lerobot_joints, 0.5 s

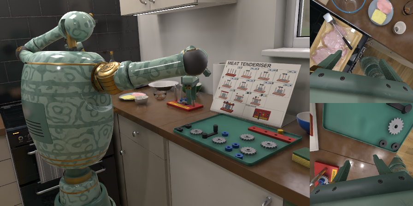R joints 124 69 -114 110 -114 106 -98, 440 -361 112, 0 0 -100, -97 -24 0, 67. L joints 164 77 -113 131 160 -128 100, 336 330 284, 29 0 -96, 0 -100 0, 110. Torso joints 317. Base. Camera -594 -989 446, 74 61 -27, 62 -78 -6
{"right_j1.pos": 124.3, "right_j2.pos": 68.6, "right_j3.pos": -113.9, "right_j4.pos": 110.1, "right_j5.pos": -114.3, "right_j6.pos": 106.0, "right_j7.pos": -98.2, "right_grip.pos": 61, "left_j1.pos": 163.8, "left_j2.pos": 77.3, "left_j3.pos": -112.9, "left_j4.pos": 130.6, "left_j5.pos": 160.0, "left_j6.pos": -127.9, "left_j7.pos": 99.5, "left_grip.pos": 100, "t1.pos": 317.4, "forward.pos": 0.0, "left.pos": 0.0, "turn_left.pos": 0.0}

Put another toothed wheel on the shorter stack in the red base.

{"right_j1.pos": 126.1, "right_j2.pos": 94.0, "right_j3.pos": -116.4, "right_j4.pos": 123.5, "right_j5.pos": -127.8, "right_j6.pos": 113.6, "right_j7.pos": -110.1, "right_grip.pos": 61, "left_j1.pos": 163.9, "left_j2.pos": 77.2, "left_j3.pos": -112.9, "left_j4.pos": 130.6, "left_j5.pos": 159.9, "left_j6.pos": -127.9, "left_j7.pos": 99.6, "left_grip.pos": 100, "t1.pos": 317.4, "forward.pos": 0.1, "left.pos": 0.1, "turn_left.pos": 0.0}
